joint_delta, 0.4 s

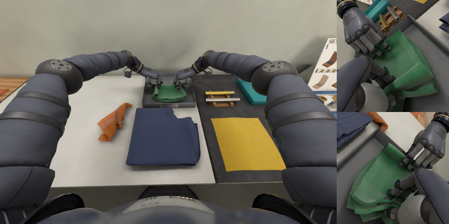R joints 95 15 -124 41 -14 63 89, 670 -73 54, 4 14 -99, -3 99 14, 3, tips 15 39 124, 24 56 126, 3 59 125, -13 53 122, -28 53 109. L joints 96 15 -126 42 -12 61 90, 672 79 55, 4 -14 -99, -1 99 -14, 3, tips 17 -43 123, 21 -61 126, 4 -60 125, -13 -55 122, -27 -57 109. Torso joints 599. Base. Head 0 52. Camera 126 0 504, 62 0 -78, 0 -100 0

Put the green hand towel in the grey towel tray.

R495493501485500505498497t505535482i495479490m502490496r500499499l500500500 L496495500489498501496497t502471484i499521492m501508497r500500500l500500500 B500500500
